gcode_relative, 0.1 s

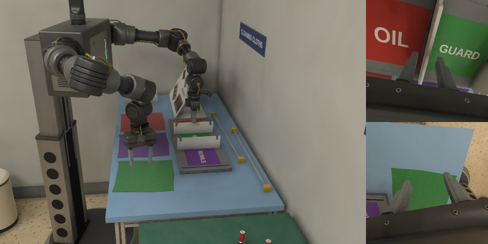R 391 -370 974, -1 0 -100, -86 -51 1, 60. L 534 213 897, -1 0 -100, 24 -97 0, 33. Base. Camera 680 -1509 1662, -11 91 -41, 99 12 1

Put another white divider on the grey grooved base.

T2 G91 G1 X-12.1 Y12.2 Z3.9
